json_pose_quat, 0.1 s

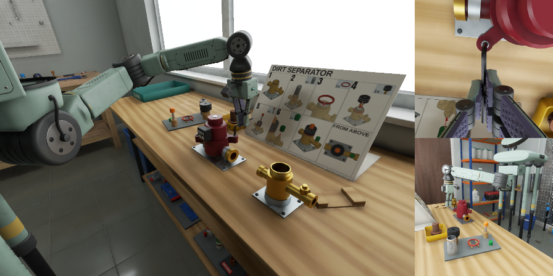R 746 -152 116, 9 -1 -100, 15 99 0, 3. Base. Camera 178 -500 390, 65 61 -45, 65 -75 -7
{"arm": {"position": [0.746, -0.152, 0.116], "rotation": [0.047, 0.076, 0.996, -0.003], "gripper": 0.003}, "base": [0.000, 0.000, 0.000]}

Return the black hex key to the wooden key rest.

{"arm": {"position": [0.745, -0.153, 0.132], "rotation": [0.046, 0.073, 0.996, -0.003], "gripper": 0.000}}
